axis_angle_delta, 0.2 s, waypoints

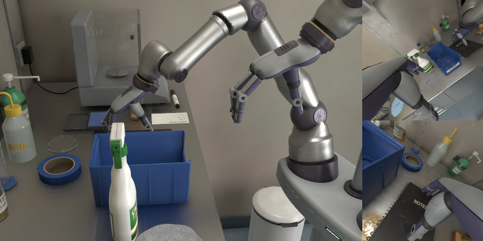R 569 -357 48, -11 10 -99, 93 -34 -14, 106, tips 16 -12 136, 28 115 137, 6 116 138, -18 116 134. L 407 65 298, 0 0 -100, -93 36 0, 106, tips 17 12 136, 28 -115 137, 6 -116 138, -18 -116 134. Camera 840 607 643, -36 -80 -48, -91 41 1

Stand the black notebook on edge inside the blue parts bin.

right position: 2.3 -0.3 0.2; rotation: -0.95 -0.26 0.18 0.1; thumb: 0.0 0.0 0.0; index: 0.0 0.0 0.0; ring: 0.0 0.0 0.0
left position: 0.0 0.0 0.0
